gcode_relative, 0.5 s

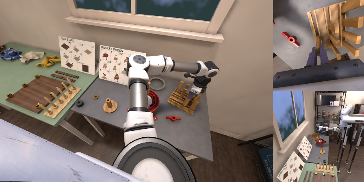R 742 -179 148, 0 0 -100, 96 -29 0, 11. Base. Camera 242 25 693, 60 21 -77, 33 -94 0

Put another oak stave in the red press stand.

G91 G1 X-13.9 Y79.3 Z51.5 A-0.3 B0.0 C-4.4 S0.0
